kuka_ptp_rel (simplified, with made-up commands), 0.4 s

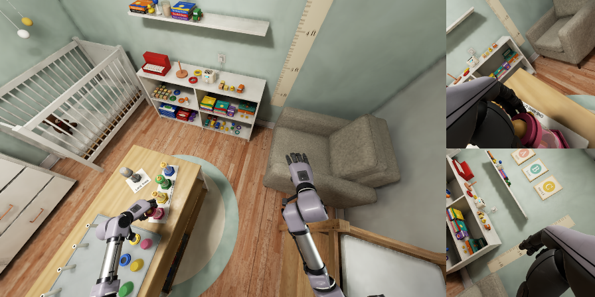R joints -25 12 128 -25 -43 17, 408 -369 1163, 42 -38 -82, 89 2 45, 96, tips 15 -12 123, 26 105 124, 5 106 125, -16 106 122, -40 102 103. L joints -9 26 91 55 -55 -52, 393 356 922, 2 -1 -100, -75 66 -2, 49, tips 15 -10 125, 23 -74 126, 5 -75 126, -11 -41 63, -27 -39 57. Torso joints 784. Base. Camera 224 -12 1800, 48 -9 -87, -19 -98 0

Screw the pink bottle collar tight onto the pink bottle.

L: PTP_REL {A1 14.16, A2 -1.25, A3 -15.09, A4 5.22, A5 -28.07, A6 -40.07}
L: GRIP(33.9)
